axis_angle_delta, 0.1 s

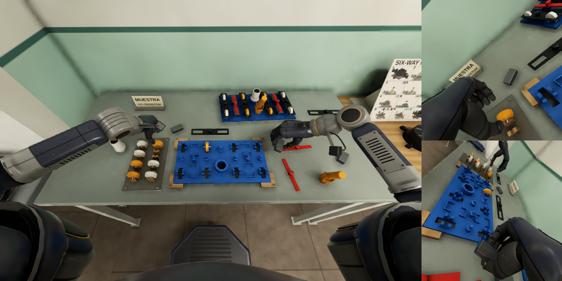R 453 -277 920, 9 9 -99, 31 94 11, 23, tips 16 26 124, 21 64 125, 4 63 125, -13 62 122, -27 61 109. L 489 230 929, 1 1 -100, -100 3 -1, 40, tips 15 -19 124, 21 -75 125, 4 -74 126, -13 -75 122, -27 -77 110. Base. Head 0 55. Camera 105 -1 1446, 57 0 -82, 0 -100 0

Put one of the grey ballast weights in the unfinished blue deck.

right position: 0.6 6.2 -0.2; rotation: 0.09 -0.08 0.99 11.6; gripper: 0.8; thumb: -0.2 2.1 -0.6; index: 0.0 -1.2 -0.4; middle: 0.1 -0.6 -0.2; ring: 0.0 -0.4 -0.1; little: 0.0 0.1 0.0
left position: 0.0 0.0 0.0; gripper: 4.0; thumb: 0.0 0.0 0.0; index: 0.0 0.0 0.0; middle: 0.0 0.0 0.0; ring: 0.0 0.0 0.0; little: 0.0 0.0 0.0
base: 0.0 0.0 0.0
head: -0.1 -0.1
